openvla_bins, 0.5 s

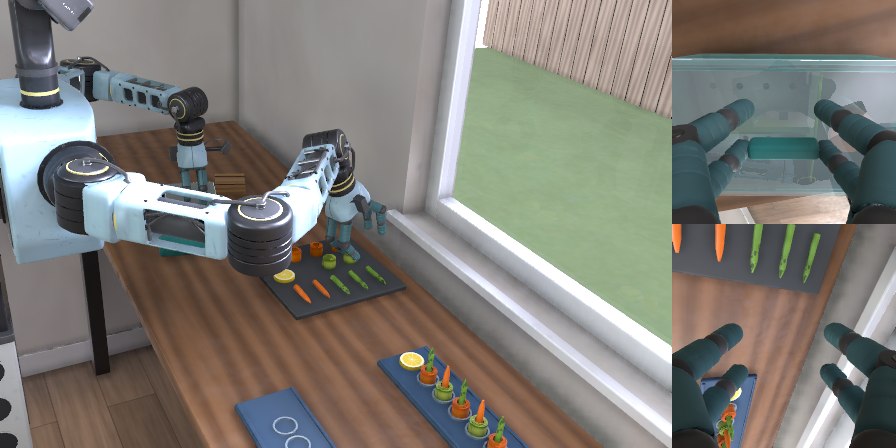R 50 29 1423, 30 72 62, 66 -63 40, 60, tips 19 -38 131, 19 38 131, -19 38 131, -19 -38 131. L -330 -67 1708, -2 88 47, 24 46 -85, 44, tips 19 30 131, 19 -30 131, -19 -35 131, -19 34 131. Base. Camera 856, 6 -88 -47

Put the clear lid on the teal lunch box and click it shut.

127 128 128 128 128 128 136 128 128 128 128 128 128 128 128 128 128 128 128 127 127 128 128 127 129 109 128 131 128 128 125 128 128 126 129 128 130 129 128 128 128
